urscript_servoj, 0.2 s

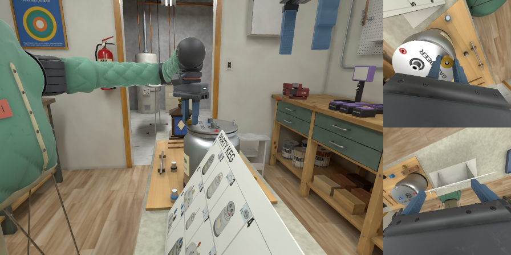R joints 118 36 -97 96 -67 97 -120, 766 -121 1223, 0 0 -100, 0 -100 0, 110. L joints 88 54 -78 130 96 -99 127, 580 187 1019, 0 0 -100, -78 63 1, 28. Torso joints 605. Base. Camera 598 -499 1189, -2 96 -27, 100 2 1
servoj([2.0578, 0.6328, -1.6998, 1.6813, -1.1707, 1.6866, -2.0944]) # right
rq_move(0) # right
servoj([1.5442, 0.9359, -1.3633, 2.2683, 1.6726, -1.7266, 2.2250]) # left
rq_move(190) # left
set_torso([0.605])
set_base([0.000, 0.000, 0.0000])

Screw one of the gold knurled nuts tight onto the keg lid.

servoj([2.0600, 0.6316, -1.6985, 1.6783, -1.1686, 1.6895, -2.0954]) # right
servoj([1.5423, 0.9349, -1.3566, 2.2673, 1.6734, -1.7315, 1.7503]) # left
rq_move(254) # left
set_torso([0.603])
